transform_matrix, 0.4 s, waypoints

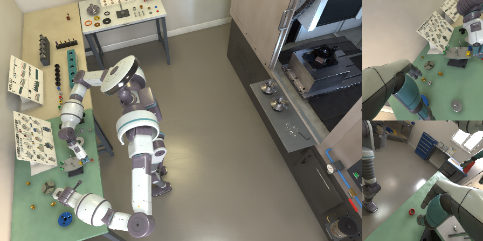R 448 12 53, 0 0 -100, -25 97 1, 10, tips 21 37 153, 23 80 155, 9 54 92. L 542 328 195, 1 0 -100, -82 57 -1, 119, tips 21 14 152, 30 -130 154, 6 -130 154. Base. Camera -76 993 1805, -11 -52 -84, -96 28 -5
right matrix: -0.968 -0.252 -0.004 0.448 -0.252 0.968 0.005 0.012 0.002 0.005 -1.000 0.053; gripper: 0.010; thumb: 0.021 0.037 0.153; index: 0.023 0.080 0.155; middle: 0.009 0.054 0.092
left matrix: -0.566 -0.825 0.008 0.542 -0.825 0.566 0.001 0.328 -0.005 -0.006 -1.000 0.195; gripper: 0.119; thumb: 0.021 0.014 0.152; index: 0.030 -0.130 0.154; middle: 0.006 -0.130 0.154
base: 0.000 0.000 0.000

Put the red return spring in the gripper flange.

right matrix: -0.968 -0.252 -0.004 0.438 -0.252 0.968 0.004 0.011 0.003 0.005 -1.000 0.044; gripper: 0.016; thumb: 0.021 0.031 0.153; index: 0.022 0.085 0.155; middle: 0.009 0.055 0.092
